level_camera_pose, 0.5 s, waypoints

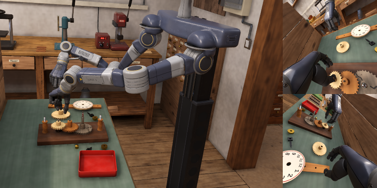R -394 653 1580, 0 100 0, -18 0 -98, 33, tips 15 23 124, 24 70 125, 6 71 125, -10 40 66, -21 39 60. L -318 639 1299, 0 100 0, 73 0 -69, 30, tips 15 -24 124, 23 -69 125, 7 -70 125, -10 -40 66, -21 -39 59. Base. Camera 777, 3 38 93, 100 -9 0
R401663645500600500482500402033t500500500i500500500m500500500r500500500l500500500 L420660575500600500573500431030t500500500i500500500m500500500r500500500l500500500 B500500500

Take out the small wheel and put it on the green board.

R402664645500600500482500402033l501500499 L417664567500600500576500435031t500501500i500499500m500501500r500500501l500500499 B500501500
